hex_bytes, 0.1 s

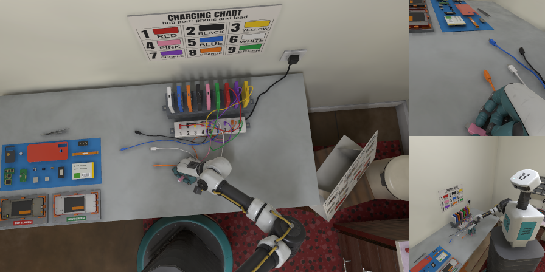R -102 1266 38, -25 88 -40, -83 2 56, 3, tips 18 35 106, 18 62 109, 6 44 74, -10 40 66, -21 39 60. Base. Camera 2091, -1 99 17, 100 1 0

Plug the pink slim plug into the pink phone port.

8038117F27D981383BF96800800800800800800800800800800800800800800800800800800
